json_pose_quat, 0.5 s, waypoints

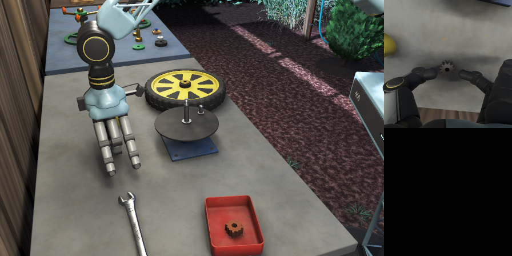R 800 51 28, -1 0 -100, -52 85 1, 45, tips 0 -35 158, 30 123 159, 0 33 160, -30 122 159. Camera 497 767 563, 10 -83 -54, -99 -12 0
{"arm": {"position": [0.800, 0.051, 0.028], "rotation": [0.003, 0.269, -0.963, -0.002], "gripper": 0.045, "thumb": [0.000, -0.035, 0.158], "index": [0.030, 0.123, 0.159], "middle": [0.000, 0.033, 0.160], "ring": [-0.030, 0.122, 0.159]}}

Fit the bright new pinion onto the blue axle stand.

{"arm": {"position": [0.800, 0.052, 0.001], "rotation": [0.002, 0.223, -0.975, 0.000], "gripper": 0.048, "thumb": [0.000, -0.036, 0.158], "index": [0.030, 0.125, 0.157], "middle": [0.000, 0.034, 0.160], "ring": [-0.030, 0.125, 0.157]}}
